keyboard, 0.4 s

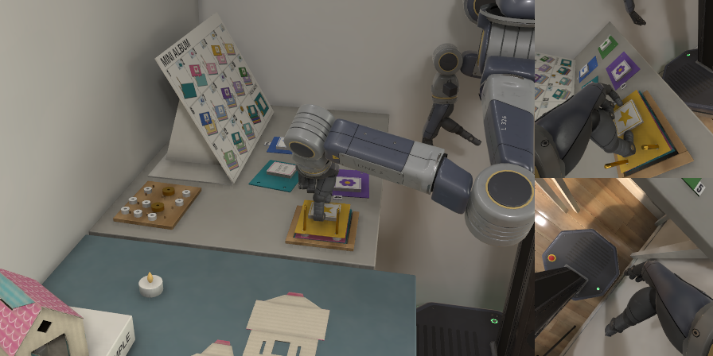R 463 640 1350, 62 76 -18, -76 64 9, 96, tips 15 -12 123, 21 106 124, 4 106 125, -13 107 122, -28 104 102. L 106 580 978, 0 100 0, -22 0 -97, 35, tips 15 -13 110, 16 -82 116, 6 -45 63, -10 -43 56, -22 -42 51. Base. Camera 1401, 0 46 89, 100 0 0

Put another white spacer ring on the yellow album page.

L> r9 z2 thumb 1 -1 0 index -1 0 -1 middle 0 2 9 ring 0 2 6 little 1 1 3
